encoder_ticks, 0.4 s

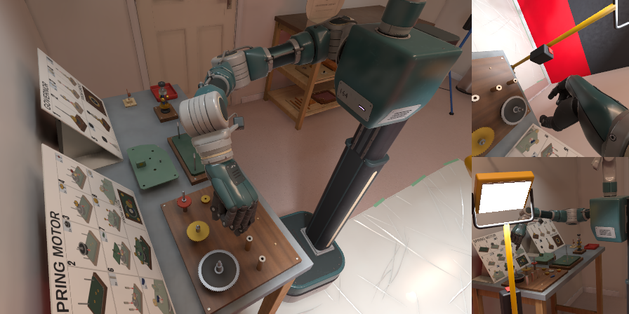R joints 77 5 -71 73 95 -69 -67, 540 212 209, 28 17 -94, -53 85 0, 26, tips 15 17 124, 15 72 126, 6 43 74, -10 40 66, -22 39 60. Torso joints 769. Base. Camera 658 471 671, -30 -65 -70, -93 36 7
2922,2100,1246,2875,3128,1259,1288,26,15,17,124,15,72,126,6,43,74,-10,40,66,-22,39,60,769,0,0,2048

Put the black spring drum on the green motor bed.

2833,2065,1215,2781,3090,1325,1188,20,15,22,124,16,67,125,6,44,74,-10,40,66,-21,39,60,768,0,0,2048
